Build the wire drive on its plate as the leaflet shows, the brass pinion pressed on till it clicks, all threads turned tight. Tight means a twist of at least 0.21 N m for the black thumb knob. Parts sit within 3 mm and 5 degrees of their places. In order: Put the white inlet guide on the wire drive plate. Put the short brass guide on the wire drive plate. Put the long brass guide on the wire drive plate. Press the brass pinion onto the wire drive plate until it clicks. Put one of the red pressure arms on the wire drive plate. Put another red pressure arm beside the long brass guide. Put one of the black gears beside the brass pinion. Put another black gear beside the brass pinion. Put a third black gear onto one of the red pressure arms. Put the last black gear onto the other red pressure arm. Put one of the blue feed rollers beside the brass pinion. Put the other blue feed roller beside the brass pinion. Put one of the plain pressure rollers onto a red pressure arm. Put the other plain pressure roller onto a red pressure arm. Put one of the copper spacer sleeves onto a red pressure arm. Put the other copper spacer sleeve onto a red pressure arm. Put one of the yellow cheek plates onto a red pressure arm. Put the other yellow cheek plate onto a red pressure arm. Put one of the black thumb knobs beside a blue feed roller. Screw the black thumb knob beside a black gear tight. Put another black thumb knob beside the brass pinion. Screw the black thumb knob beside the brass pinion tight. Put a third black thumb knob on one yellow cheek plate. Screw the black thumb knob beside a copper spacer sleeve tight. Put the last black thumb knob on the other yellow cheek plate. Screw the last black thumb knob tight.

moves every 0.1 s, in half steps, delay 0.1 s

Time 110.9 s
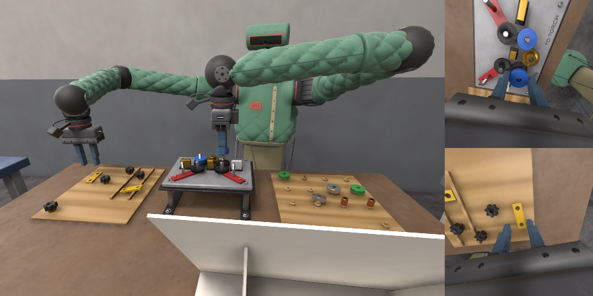C522 R388579410500600500400500499032e372515537 L500561394500600500509500600037e626492410

hold
L502500499
L504502499
L504504500
L503506503
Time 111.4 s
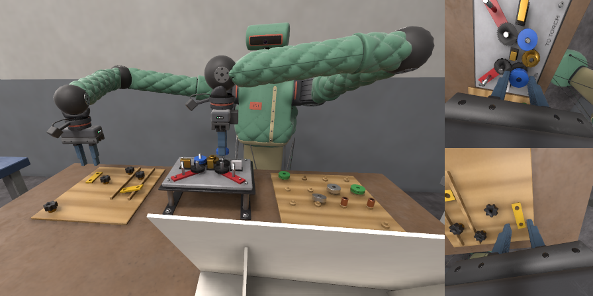C522 R388579410500600500400500499032e372515537 L500561394500600500509500600037e626493410

L503508503
L503508501
L503508501
L503508501
L503508501
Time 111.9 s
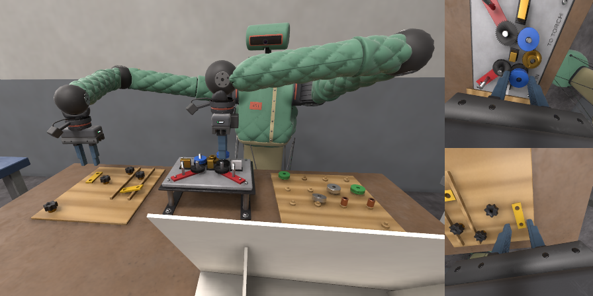C522 R388579410500600500400500499032e372515537 L500564394500600500509500600037e626494409

L503508501
L503508503
L503508503
L503508501
L503508501
